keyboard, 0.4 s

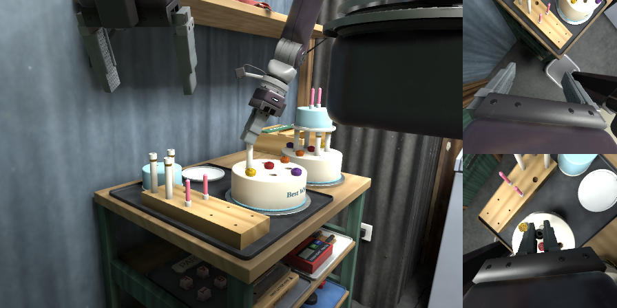R 45 154 763, -42 90 -11, -23 1 97, 17. L -104 11 410, 6 91 42, 99 0 -14, 94. Base. Camera 323, 0 25 97, 100 -2 0

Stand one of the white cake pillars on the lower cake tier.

R> a1 f19 x6
